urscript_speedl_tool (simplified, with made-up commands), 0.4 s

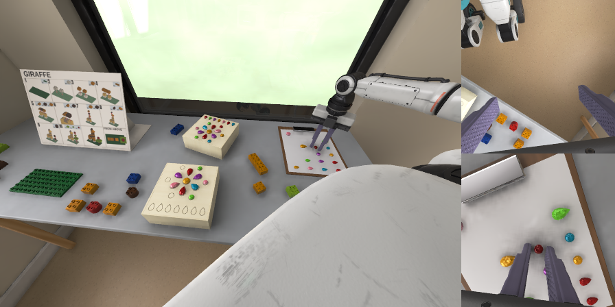R 367 448 481, 0 100 0, 81 0 -59, 23. L -397 169 -38, 0 100 0, -80 0 -61, 128. Base. Head -37 46. Camera 468, 0 72 70, 100 0 0

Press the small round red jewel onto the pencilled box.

right: speedl(in_tool([0.000, 0.000, 0.001, 0.00, 0.00, 0.00]), a=5)
right: rq_move(255)
left: speedl(in_tool([0.000, 0.000, 0.000, 0.00, 0.00, 0.00]), a=5)
left: rq_move(0)
set_base([0.000, 0.000, 0.000])
set_head([0.00, 0.00])
